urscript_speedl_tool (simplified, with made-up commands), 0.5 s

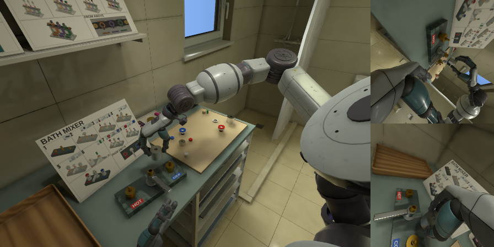R -133 542 605, 1 100 0, -99 1 -11, 42, tips 21 25 153, 34 87 155, 9 88 154. L -59 532 334, 51 -52 68, 4 -78 -63, 119, tips 21 14 152, 30 -130 154, 6 -130 154. Base. Camera 1504, -1 56 83, 100 1 0

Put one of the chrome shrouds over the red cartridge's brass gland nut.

right: speedl(in_tool([0.168, 0.148, -0.040, 0.00, 0.00, 0.00]), a=5)
right: rq_move(197)
right: set_thumb([0.000, 0.000, 0.000])
right: set_index([0.000, 0.000, 0.000])
right: set_middle([0.000, 0.000, 0.000])
left: speedl(in_tool([0.000, 0.000, 0.000, 0.00, 0.00, 0.00]), a=5)
left: rq_move(0)
left: set_thumb([0.000, 0.000, 0.000])
left: set_index([0.000, 0.000, 0.000])
left: set_middle([0.000, 0.000, 0.000])
set_base([0.000, 0.000, 0.000])
